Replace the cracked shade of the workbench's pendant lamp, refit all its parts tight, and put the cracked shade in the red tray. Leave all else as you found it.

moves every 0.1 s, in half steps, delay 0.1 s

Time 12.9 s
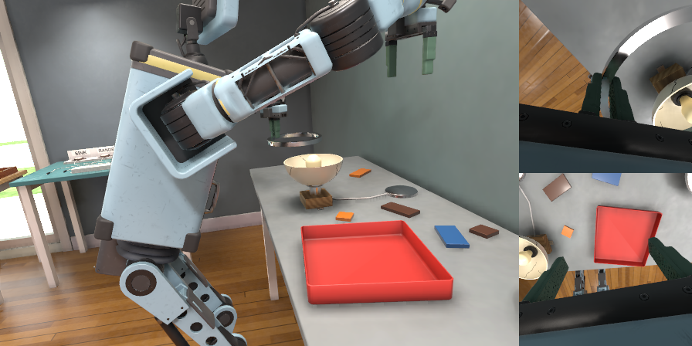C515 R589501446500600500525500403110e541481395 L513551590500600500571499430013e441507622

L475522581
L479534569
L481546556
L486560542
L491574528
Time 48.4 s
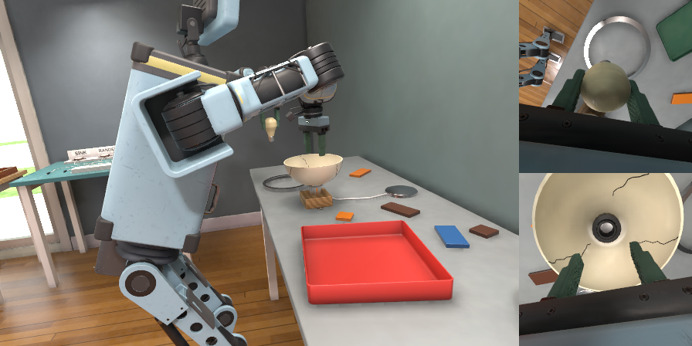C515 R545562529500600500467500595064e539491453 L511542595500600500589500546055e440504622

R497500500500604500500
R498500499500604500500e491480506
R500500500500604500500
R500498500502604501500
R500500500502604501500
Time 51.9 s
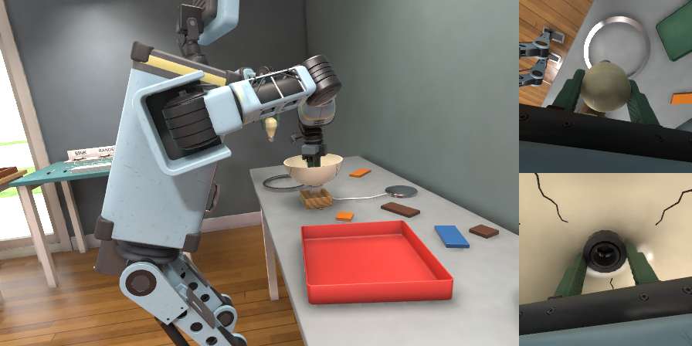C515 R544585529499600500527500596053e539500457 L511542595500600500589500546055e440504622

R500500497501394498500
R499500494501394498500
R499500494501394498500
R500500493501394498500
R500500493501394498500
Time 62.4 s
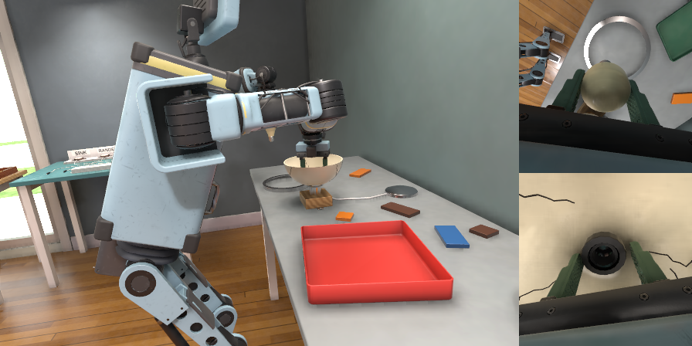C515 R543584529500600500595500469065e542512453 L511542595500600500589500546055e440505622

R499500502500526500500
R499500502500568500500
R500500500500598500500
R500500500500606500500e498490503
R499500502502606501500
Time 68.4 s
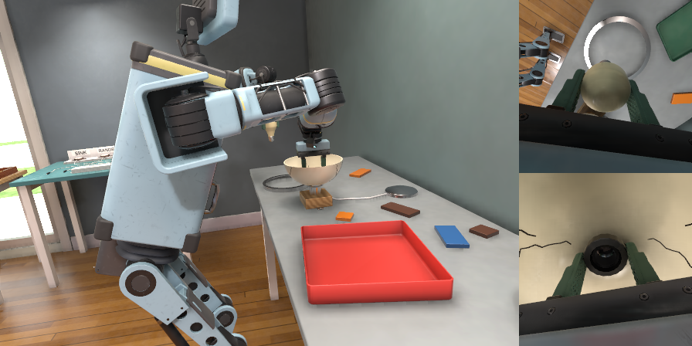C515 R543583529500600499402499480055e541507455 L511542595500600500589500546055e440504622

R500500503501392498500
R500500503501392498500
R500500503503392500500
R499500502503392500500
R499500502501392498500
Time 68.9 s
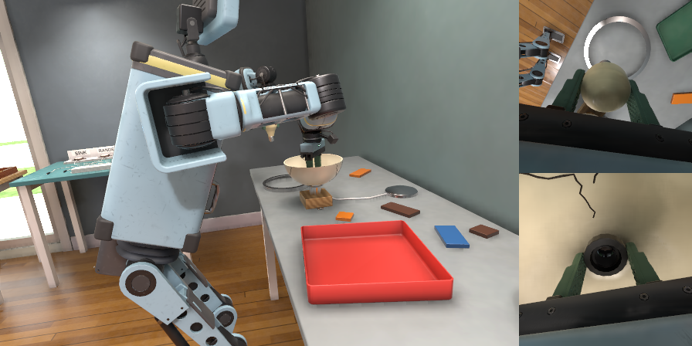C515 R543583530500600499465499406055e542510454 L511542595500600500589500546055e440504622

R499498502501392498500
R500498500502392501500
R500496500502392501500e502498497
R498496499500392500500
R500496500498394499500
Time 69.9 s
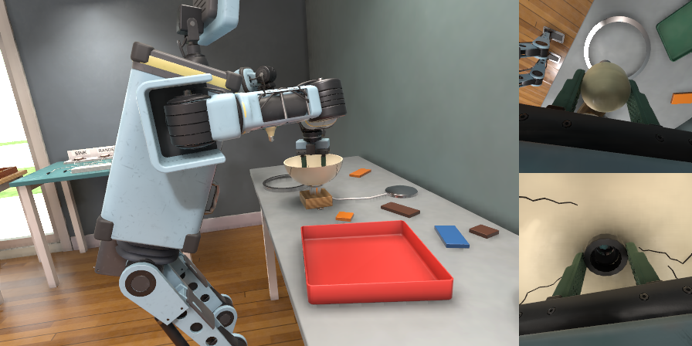C515 R543582530500600500595500469055e542512453 L511542595500600500589500546055e440504622

hold
hold
R500486500
R500468500500502500500
R500446500501510498500
R500432497500518500500
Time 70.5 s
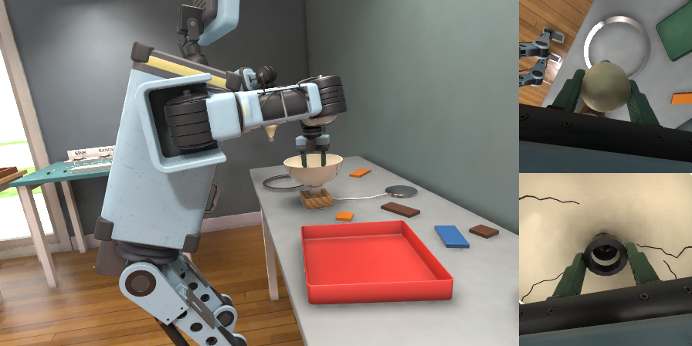C515 R543575530500600500594500465055e542508453 L511542595500600500589500546055e440504622

R499420492500524500500
R498416483500526500500
R494434461500528500500
R494456438499530502500e515460439
R491478416499528502500
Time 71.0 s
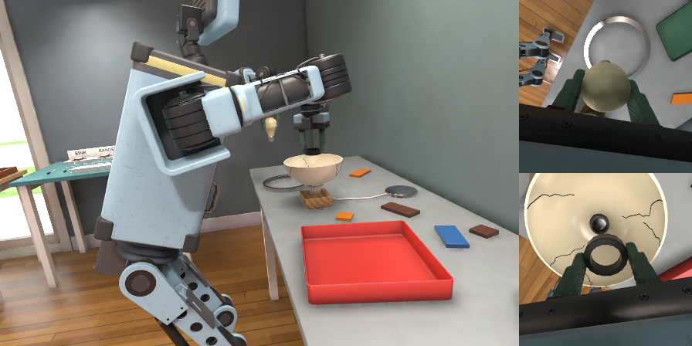C515 R542557521500600500582500443055e545496443 L511542595500600500589500546055e440504622

R489492402500528500500
R488502396500528500500
R488502396499528502500
R489506397499528502500e503490402
R490510403499528502500e497492410
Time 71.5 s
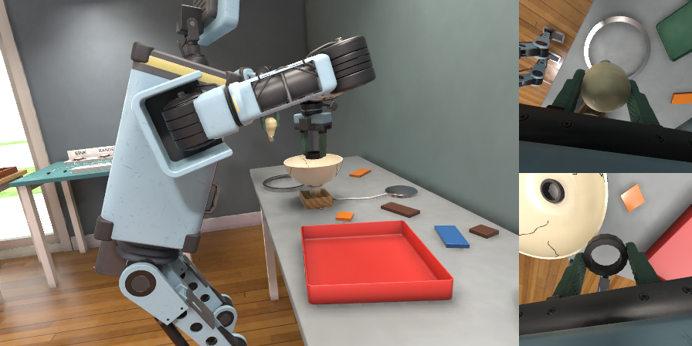C515 R539557494500600500564500423055e548492417 L511542595500600500589500546055e440504622

R491522418500526500500
R493540432499524502500
R494558451499520502500
R497574468500518500500
R499590482500516500500e506542495
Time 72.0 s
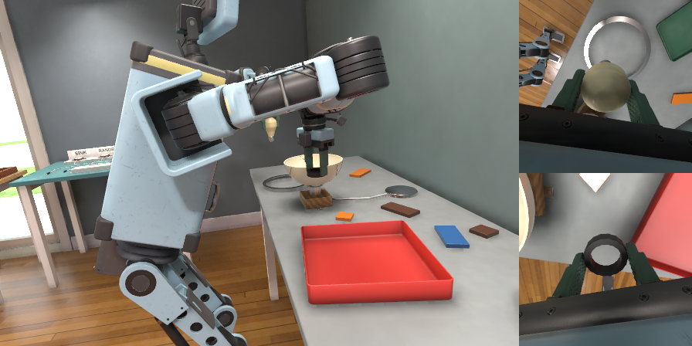C515 R538569477500600500546500411055e548498402 L511542595500600500589500546055e440504622

R500598493500516500500
R501604498500514500500
R502602501500514500500
R500594500500512500500
R500578500501510498500
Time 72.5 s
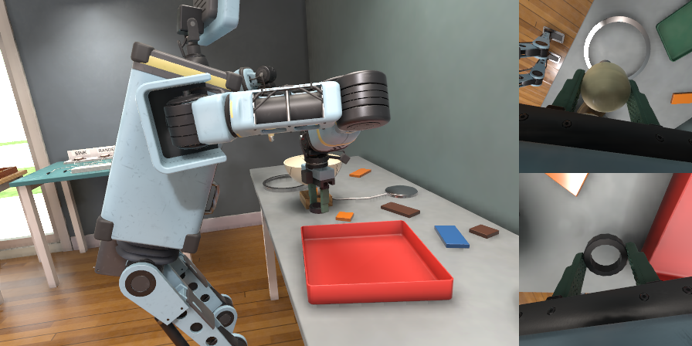C515 R538596476499600500533500406055e550513405 L511542595500600500589500546055e440505622

R500558500501508498500e500528510
R500536500
R500524500
R500522500
R500512500
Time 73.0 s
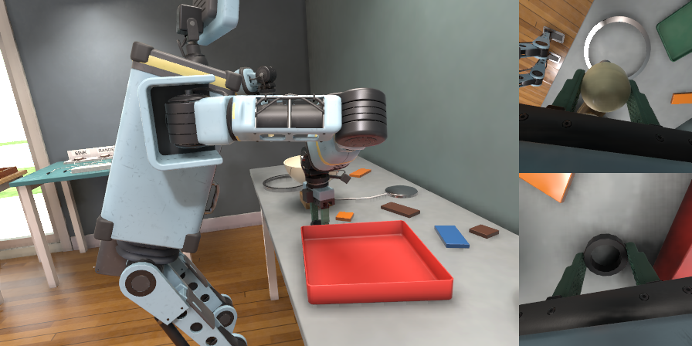C515 R538607476500600500530500405055e550519407 L511542595500600500589500546055e440504622

R500506500500500500500
L502500501
hold
R500506500500500500511
hold
hold
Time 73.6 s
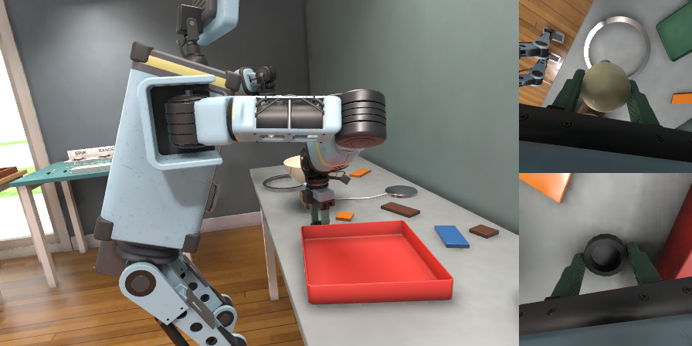C515 R538607476500600500530500405066e550519407 L511542595500600500589500546055e440504622

hold
R500494500
R500476500
R500454500500502500469
R500428500503510500500
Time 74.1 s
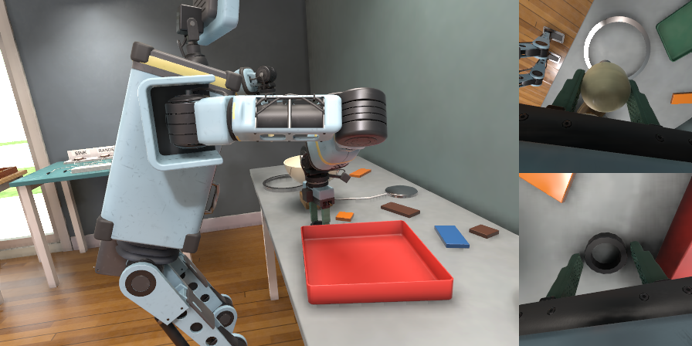C515 R538602476500600500529500404066e550517406 L511542595500600500589500546055e440504622

R500406503506520499500
R500396503507526498500
R500394503507530498500e492438477
R499396504507532498500
R498402509507532498500
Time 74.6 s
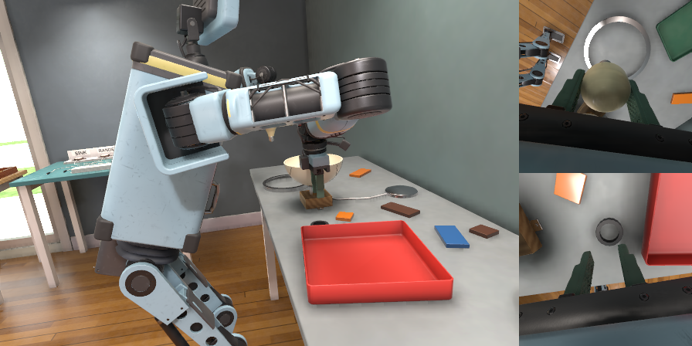C515 R538575477503600506505505400035e548502399 L511542595500600500589500546055e440504622

R495414516508532499500
R491430526508532499500
R486448539508532499500e498466529
R483464552510534500500e500470543
R478478566512534501500
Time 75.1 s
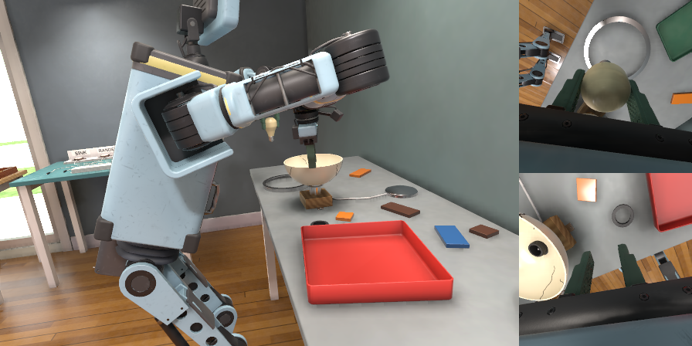C515 R535557486508599512474513404035e547492404 L511542595500600500589500546055e440505622

R473492572510534500500
R472502574510534500500
R473504572510532500500
R480504557510524500500
R486504539507516500500
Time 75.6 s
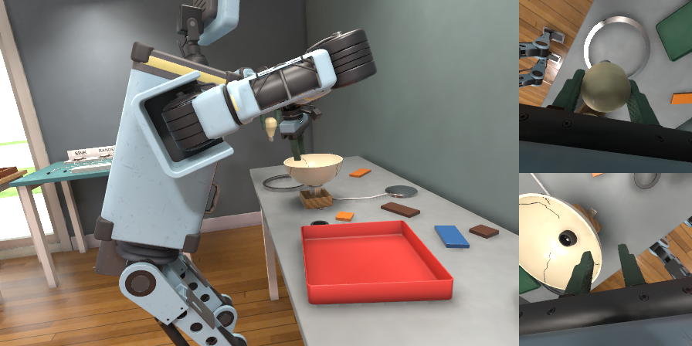C515 R528557504512598518448521417035e548491422 L511542595500600500589500546055e440504622

R494502518503510500500
hold
R500500500
hold
R500504500500498500493
R502522501e502504501
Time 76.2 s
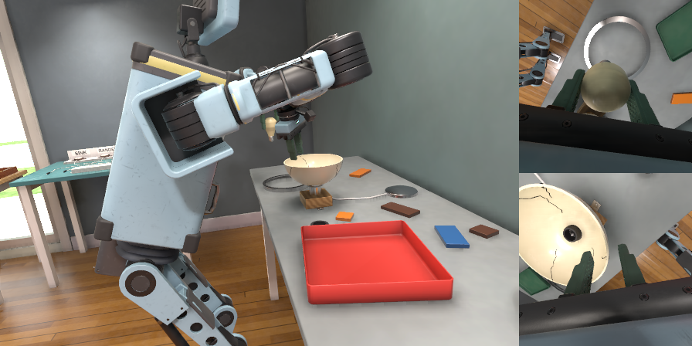C515 R527558507513597518445522420031e547491425 L511542595500600500589500546055e440504622

R504540505
R506550509
R506552509
R507546508
R505538506
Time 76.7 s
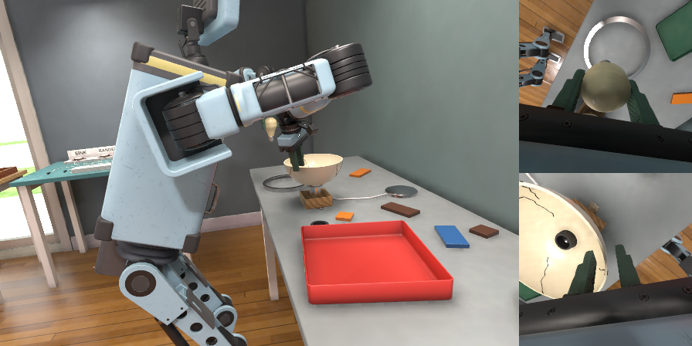C515 R528570509513597518445522420028e549497428 L511542595500600500589500546055e440505622

R502522504
hold
hold
R500500500
R500500500500500500472
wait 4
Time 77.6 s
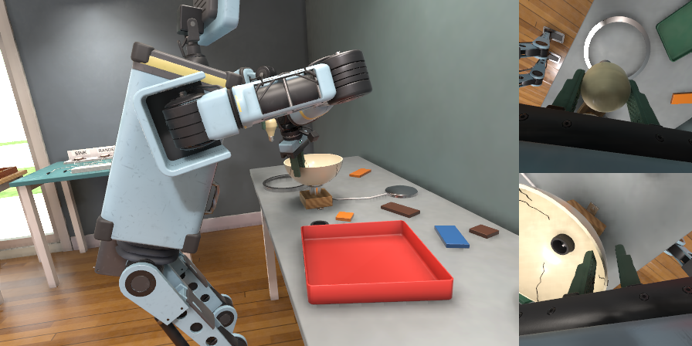C515 R529573509513597518445522420022e549499429 L511542595500600500589500546055e440505622

hold
hold
hold
R497498500
R497488500
R497476500
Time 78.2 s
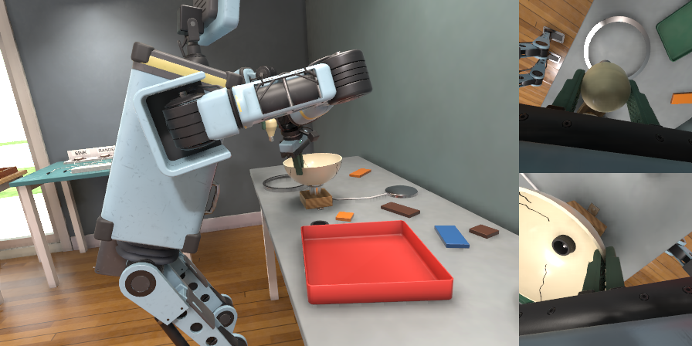C515 R529573509513597518444523420004e549499429 L511542595500600500589500546055e440505622

R497466500
R497462500
R497462500
R497464500
R502474501
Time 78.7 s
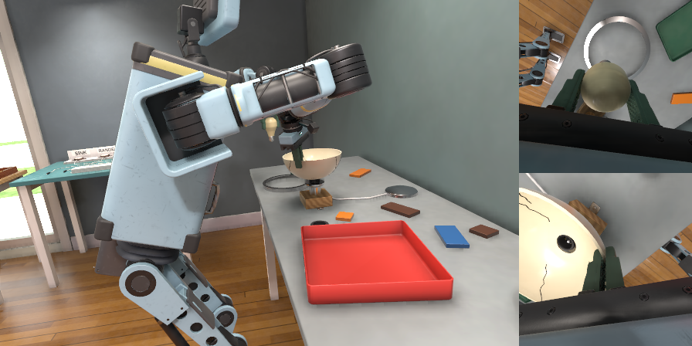C515 R529565509512598517445520419004e548495428 L511542595500600500589500546055e440505622

R502484501
hold
R499494502505502496500
hold
R500496500507500498500
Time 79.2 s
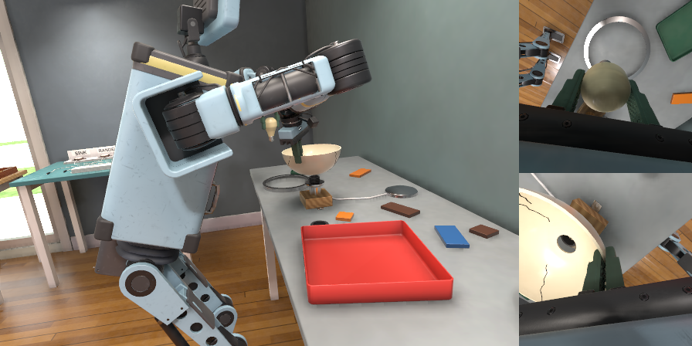C515 R529563509513598517444521420004e548494428 L511542595500600500589500546055e440505622

R502496501
hold
hold
hold
R506492479502496497500
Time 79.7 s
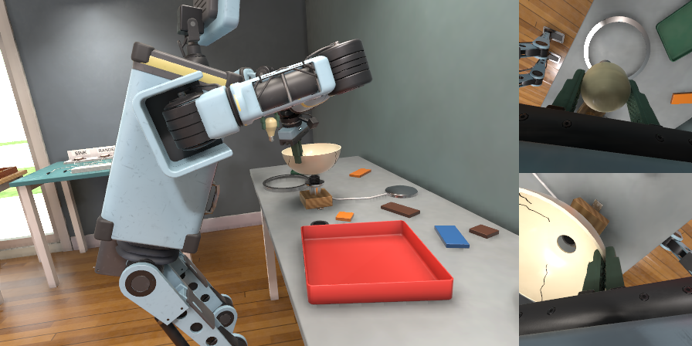C515 R529563509512598518444522420004e548494427 L511542595500600500589500546055e440505622

R511490456502494497500e502492451
R518488429504492498500e499492424
R523490410504490498500e497498398
R527498400504488498500e489504387
R531502401504488498500e481508386
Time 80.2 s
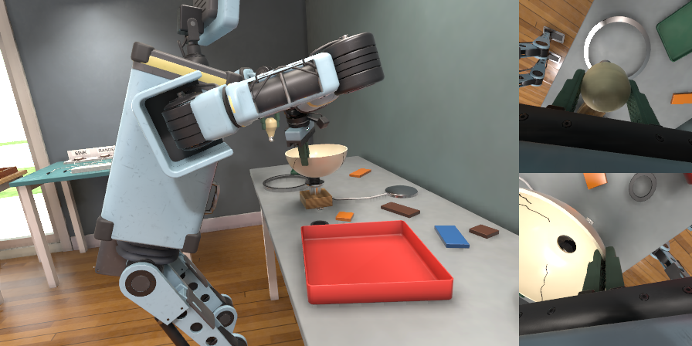C515 R534561489511597520452523415004e548493405 L511542595500600500589500546055e440505622

R534506401501488498500
R535506399501488498500
R534508398503488500500
R534508398504490498500e446520395
R534508398502490497500e440518403 Le500498503
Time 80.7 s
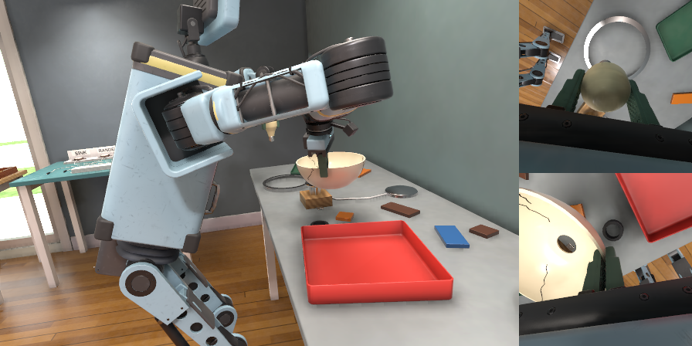C515 R543564462507598521463522410004e538499374 L511542595500600500589500546055e441505622

R533508400501488498500e434524411
R531502401504488498500 Le497488500
R525514396503488500500
R518512396503488500500e423526430
R517500398505488496500e418516439
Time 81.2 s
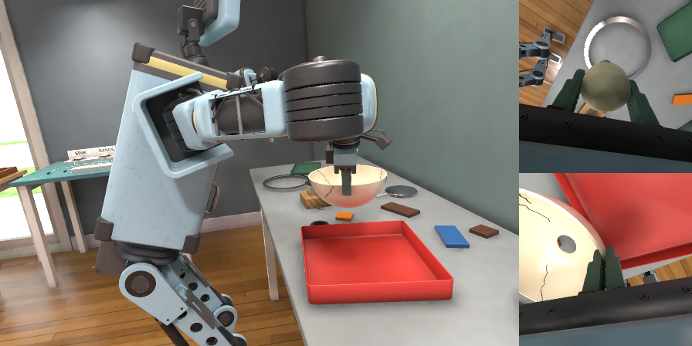C515 R551568434504598521474522406004e518506351 L511542595500600500589500546055e440505622

R509506397504490498500e419522447
R505506396504490498500
R504508398504488498500
R501516401503488500500e433522470
R503530422503490500500
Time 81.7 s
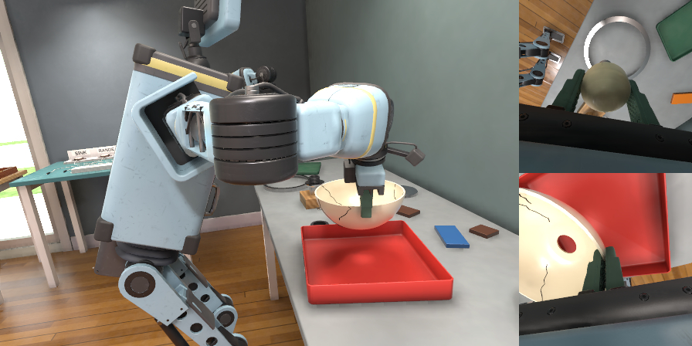C515 R553571406501597523485523404004e497513339 L511542595500600500589500546055e440504622

R502550447504492498500
R499570472503492500500
R500570493503494500500
R500554503
R500534503506498499500
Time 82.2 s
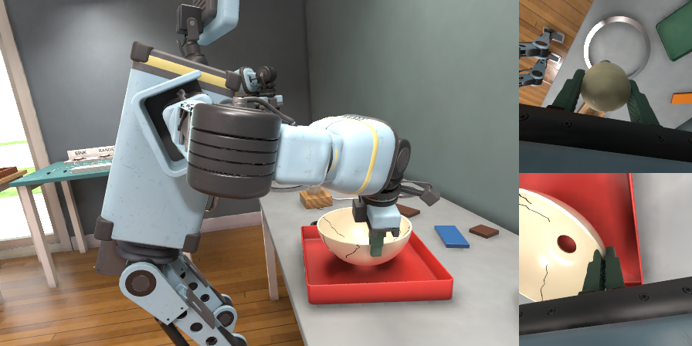C515 R553588398500597522491522403004e495514338 L511542595500600500589500546055e440504622

R499520502506498499500
R497516500
R499508502
hold
hold
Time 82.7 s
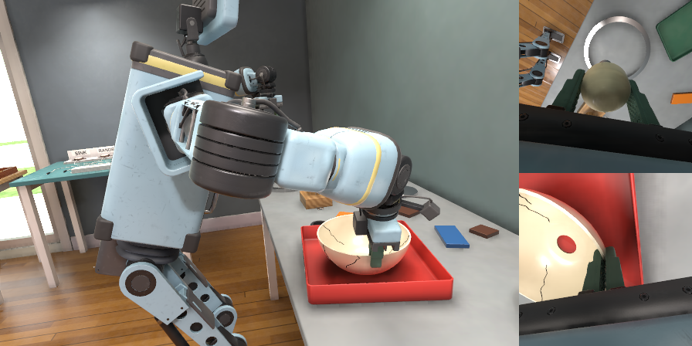C515 R553592399500597525492525403004e496514338 L511542595500600500589500546055e440504622

R500508500496500502518
hold
hold
hold
R497500498
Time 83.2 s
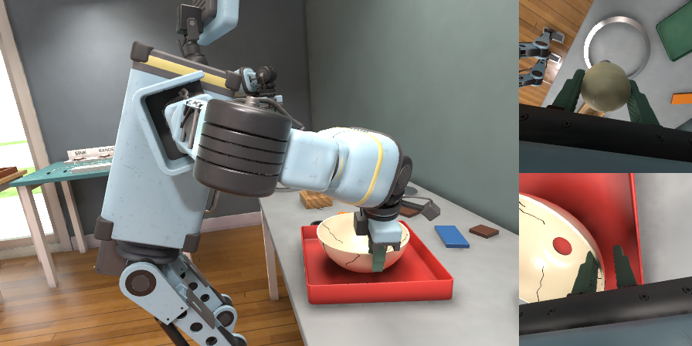C515 R553592399500597524492523403022e497514339 L511542595500600500589500546055e440504622

R498482493499502502500
R500460487499504502500
R504440481498508499500
R510432473498514499514
R526444459500520500500
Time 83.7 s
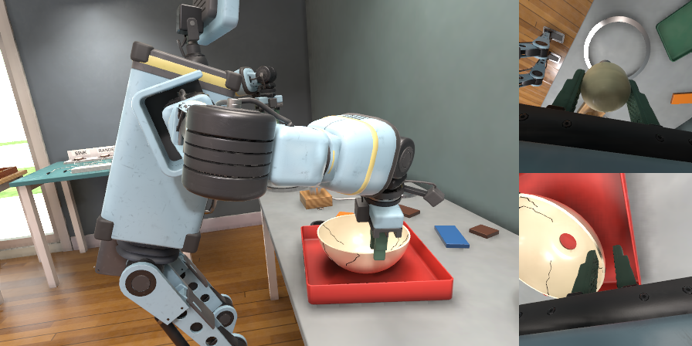C515 R554581395501597523486523404026e491514337 L511542595500600500589500546055e440504622

R538466449499526502500
R550484440499532502500
R558496436500534500500
R560502433498536499500
R560502433498536499500
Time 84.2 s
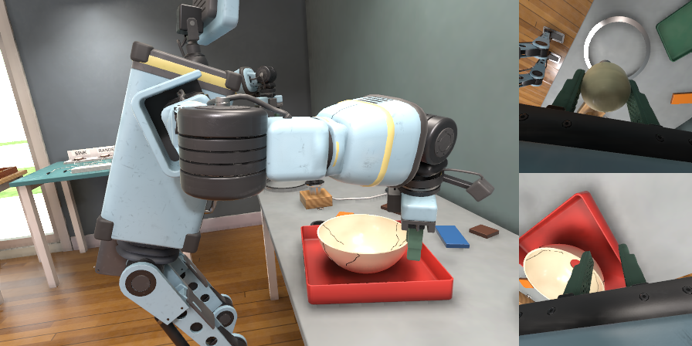C515 R568576378507598521458522412036e493514337 L511542595500600500589500546055e440504622

R561500435498536499500
R560500433500536497500
R560502433500536497500
R560502433498536499500
R559500434498536499500
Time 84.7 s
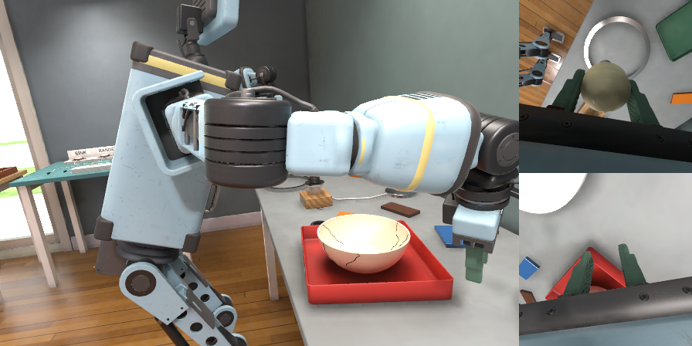C515 R583576362514597517433522429036e498512339 L511542595500600500589500546055e440504622

R559500434498536499500
R557502437498534499500
R553502442498532499500
R540502453498526499500
R528500469498518499500
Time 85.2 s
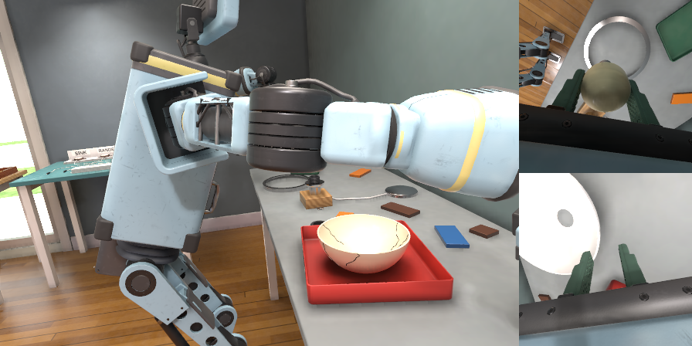C515 R600577344519597511413522455036e512512347 L511542595500600500589500546055e440504622

R514500485
R504498495
Re500492500
R500500500
hold
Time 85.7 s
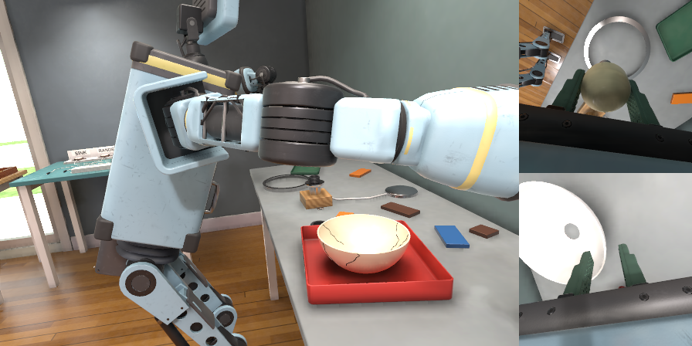C515 R601576342520597510412522458036e514511348 L511542595500600500589500546055e440503622

hold
R506522499500500500494
R512544501
R513552502
R512550504
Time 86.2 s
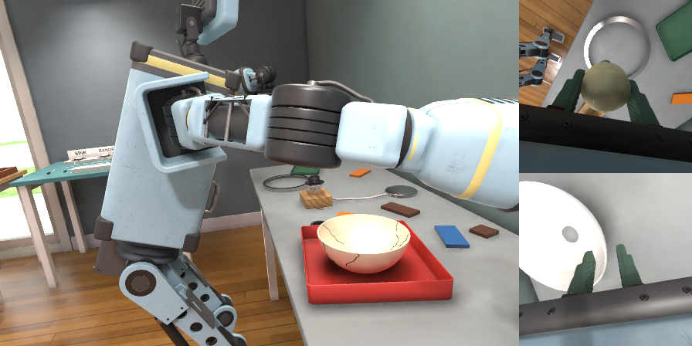C515 R603584343520597510412522458030e518513350 L511542595500600500589500546055e440503622

R509544504
R508538503
R506522502
hold
hold
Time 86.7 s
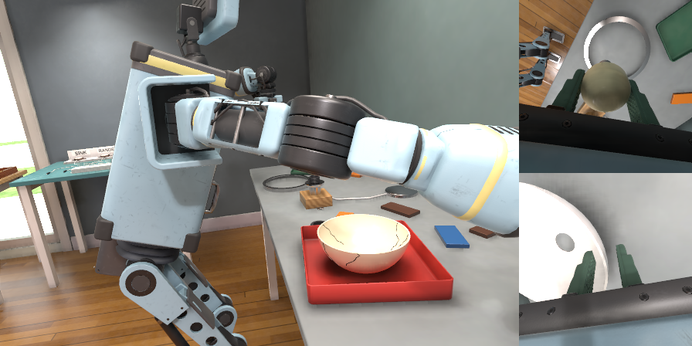C515 R605592343520597510412522458030e521517353 L511542595500600500589500546055e440503622

hold
hold
R500500500500500500470
hold
hold
hold
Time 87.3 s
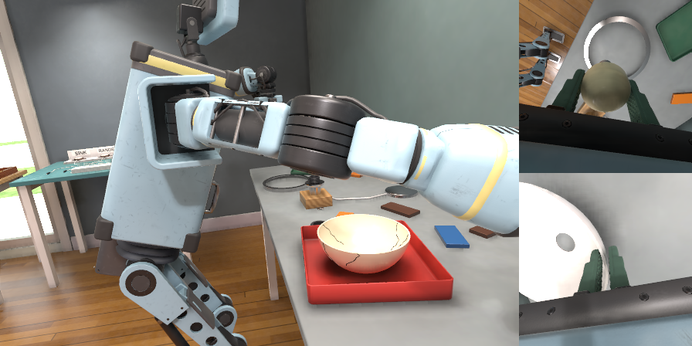C515 R605592344520597510412522458005e521517353 L511542595500600500589500546055e440503622

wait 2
R500496500
R500480500
R500460500
R502450501
R500452500
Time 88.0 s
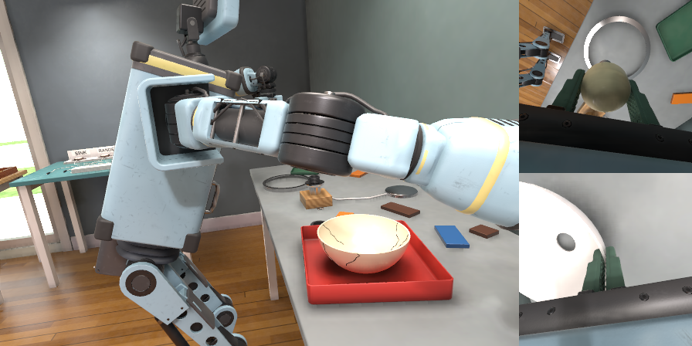C515 R605587343519598509412521458004e520514352 L511542595500600500589500546055e440503622

R500470500
hold
hold
hold
R498476509501500496500
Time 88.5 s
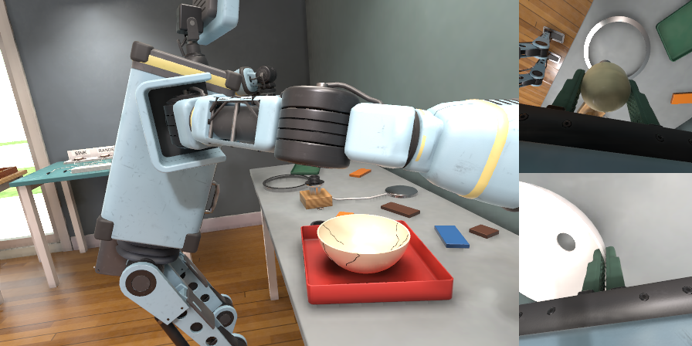C515 R605582343519598509412521458004e520513352 L511542595500600500589500546055e440503622

R494454515501498496500
R489430524502494497500
R485418534502492497500
R480424547502492497500
R473442562501492498500e473482480
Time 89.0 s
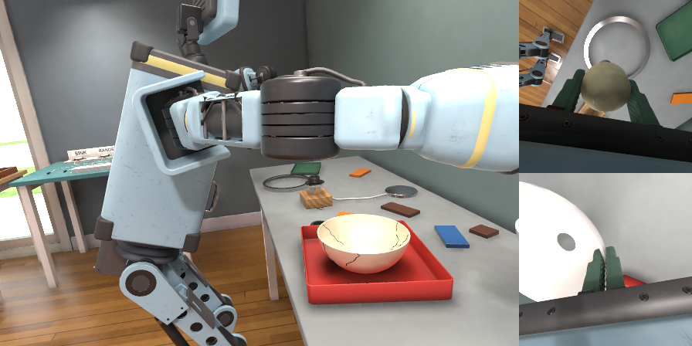C515 R601565351520597510414523454004e513508347 L511542595500600500589500546055e440503622

R466466579501492498500
R462484591502492497500
R458494596501492498500
R457496600501492498500
R457496600502490497500
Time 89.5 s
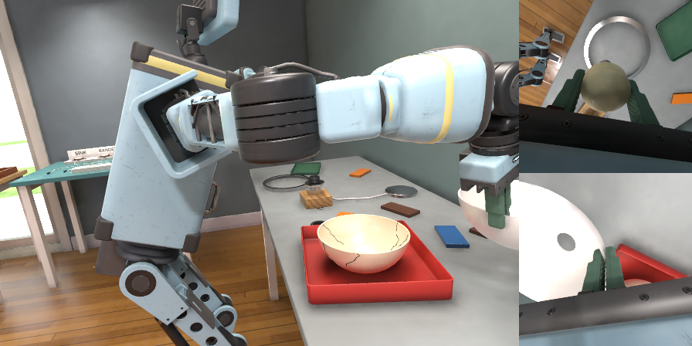C515 R591561375519598511418522447004e506508343 L511542595500600500589500546055e440504622

R459496599504490498500
R457498598503492500500
R459496599501492498500e515490506
R459496599501492498500e520484513
R459496599502492497500
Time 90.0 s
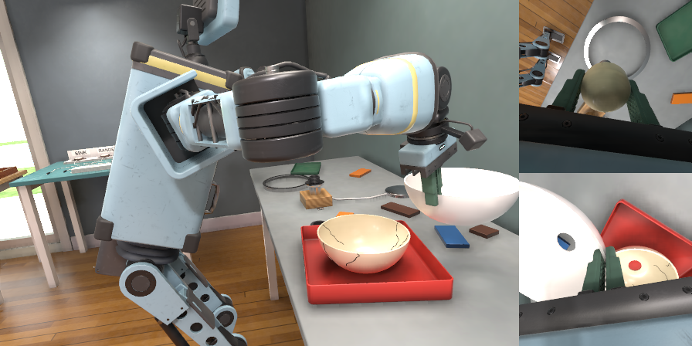C515 R579560402518598512422522441004e509506345 L511542595500600500589500546055e440504622

R457498600502490497500
R457496600503490500500
R457496600503492500500
R459496599502492497500e546476539
R457498598502492497500
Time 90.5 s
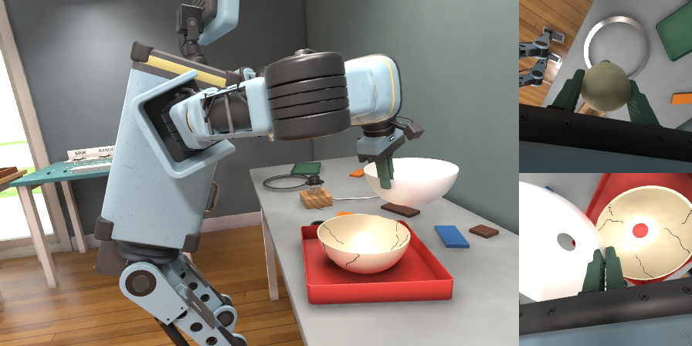C515 R566560429518597514427522435004e520502353 L511542595500600500589500546055e440504622

R457496598504492498500
R456496599503490500500
R459494599501490498500e555472571
R457496600501492498500
R457496600504492498500
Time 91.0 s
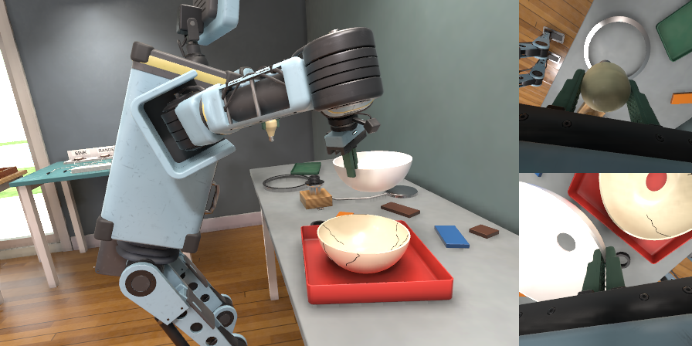C515 R554560456517597514432522430004e535495371 L511542595500600500589500546055e440504622

R456496599504490498500
R456496599504490498500e539482594
R457496600501492498500e535480604
R459496599501492498500e528486603
R457496598504492498500e519492604
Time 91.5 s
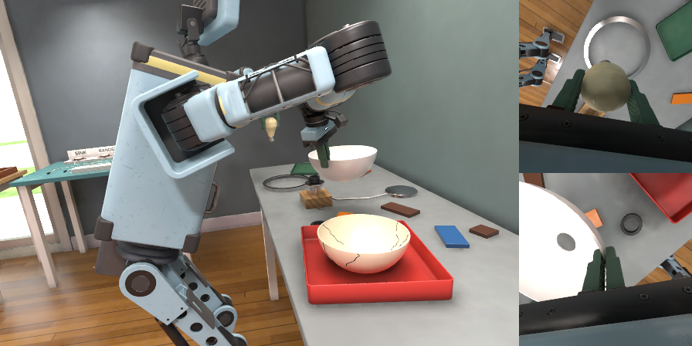C515 R542560483516598516438522424004e546491399 L511542595500600500589500546055e440504622

R457496598504492498500e512492604
R457496598503492500500e506494602
R461496593504492498500e499498599
R469508569502494497500e498504573
R479518544502496497500e498512549
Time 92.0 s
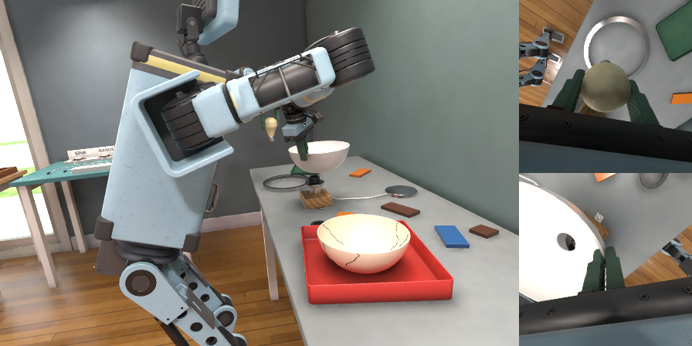C515 R531561507515597517444523421004e547490425 L511542595500600500589500546055e440504622

R492526521503498500500e500514527
R498526509
R500518503
hold
hold
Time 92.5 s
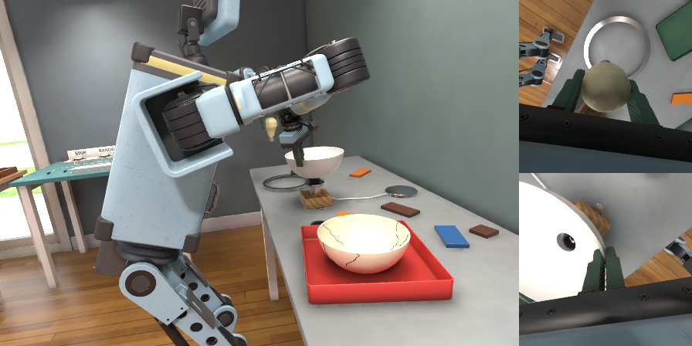C515 R530566510515597517444523420004e547493429 L511542595500600500589500546055e440504622

hold
R497500498503500500500
R494504495504500501500
R495510496
R498514499503500500500
R499516502
